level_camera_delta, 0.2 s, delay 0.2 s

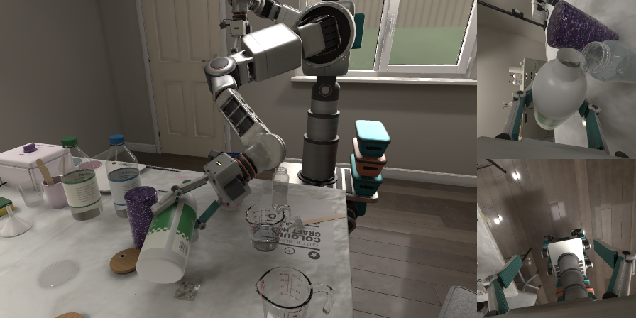R 7 112 1382, 0 100 0, 30 0 95, 144. L -148 352 499, -80 42 -44, 35 91 22, 79. Camera 473, -1 39 92, 100 2 0

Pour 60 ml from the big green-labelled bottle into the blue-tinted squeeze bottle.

R500500501500500500501 L501499503514500499490
